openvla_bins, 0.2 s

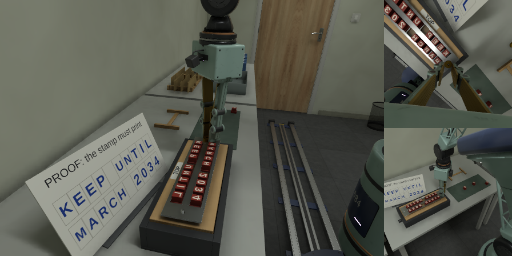R 54 9 685, -3 90 44, -46 -40 79, 25. Base. Camera 413, 3 -90 -43

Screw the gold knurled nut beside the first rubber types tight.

129 129 127 126 184 155 28 128 128 128
